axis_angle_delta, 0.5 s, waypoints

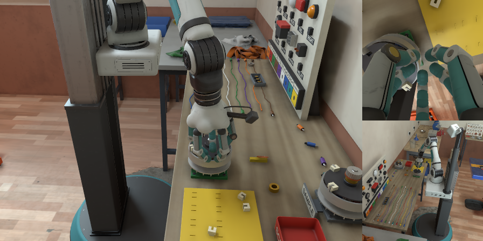R 318 -475 109, 12 2 -99, -97 -19 -12, 23, tips 0 -20 146, 19 -6 146, 11 15 146, -11 16 147, -19 -6 146. Base. Camera 235 -1089 565, 1 86 -51, 100 -1 0

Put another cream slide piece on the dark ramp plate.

position: 7.6 -9.0 -3.4; rotation: 0.00 0.00 -1.00 10.3; gripper: 2.3; thumb: 0.0 0.0 0.0; index: 0.0 0.0 0.0; middle: 0.0 0.1 0.0; ring: 0.0 0.0 0.0; little: 0.0 -0.1 0.1
base: 0.0 0.0 0.0
